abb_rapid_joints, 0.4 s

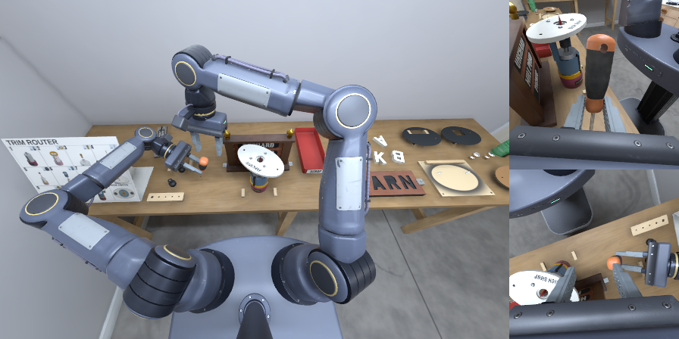R joints -19 51 56 68 -39 97 88, 387 117 333, -13 8 -99, 28 96 4, 56. L joints 59 68 73 85 -22 85 80, 435 189 165, -33 -83 -45, -91 41 -8, 26. Torso joints 586. Base. Head -3 56. Camera 44 -2 728, 55 -3 -83, -6 -100 0
T_ROB_R: MoveAbsJ [-19.0,51.3,56.2,68.2,-39.3,96.9,87.6], vmax, fine, tool0;
T_ROB_R: g_MoveTo 55.7;
T_ROB_L: MoveAbsJ [58.9,68.4,73.2,85.5,-22.0,85.5,80.0], vmax, fine, tool0;
T_ROB_L: g_MoveTo 26.3;
Set_torso [586.5];
Set_base [0.0,0.0,0.0];
Set_head [-3.2,56.3];

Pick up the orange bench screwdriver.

T_ROB_R: MoveAbsJ [-31.0,56.0,55.0,63.8,-47.1,99.2,77.2], vmax, fine, tool0;
T_ROB_L: MoveAbsJ [79.1,72.5,78.0,104.7,-11.6,68.9,82.2], vmax, fine, tool0;
T_ROB_L: g_MoveTo 0.0;
Set_torso [588.6];
